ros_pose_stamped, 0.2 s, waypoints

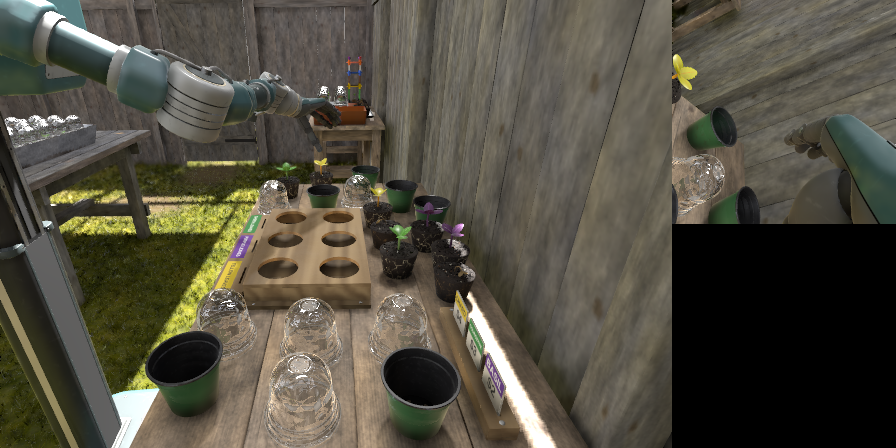R 592 285 249, 57 10 -81, 36 86 36, 96, tips 15 -12 123, 21 106 124, 4 106 125, -13 107 122, -28 104 102. Base. Camera 526 -764 470, 8 90 -43, 100 -9 -1
pose: {position: {x: 0.5921, y: 0.2855, z: 0.2486}, orientation: {x: 0.232, y: 0.924, z: 0.125, w: 0.279}}
gripper: {position: 0.0960}
thumb: {thumb_x: 0.0150, thumb_y: -0.0121, thumb_z: 0.1231}
index: {index_x: 0.0211, index_y: 0.1057, index_z: 0.1242}
middle: {middle_x: 0.0039, middle_y: 0.1064, middle_z: 0.1253}
ring: {ring_x: -0.0125, ring_y: 0.1067, ring_z: 0.1216}
little: {little_x: -0.0282, little_y: 0.1044, little_z: 0.1022}
base: {forward: 0.0000, left: 0.0000, turn_left: 0.000}

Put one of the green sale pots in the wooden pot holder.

pose: {position: {x: 0.5706, y: 0.2869, z: 0.2191}, orientation: {x: 0.339, y: 0.921, z: 0.122, w: 0.146}}
thumb: {thumb_x: 0.0149, thumb_y: -0.0120, thumb_z: 0.1231}
index: {index_x: 0.0211, index_y: 0.1056, index_z: 0.1243}
ring: {ring_x: -0.0126, ring_y: 0.1067, ring_z: 0.1216}
